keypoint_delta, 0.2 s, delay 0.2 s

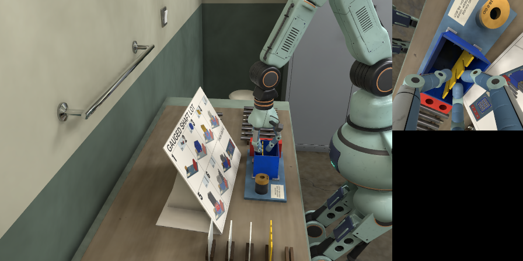R 202 635 1051, 3 100 -1, -99 3 13, 17, tips 0 -19 146, 13 8 146, -13 8 146. Base. Camera 750, -1 47 88, 100 3 0

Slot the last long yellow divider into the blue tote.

R495454462513499498486500501t500495500i506503501m492504500 B500500500
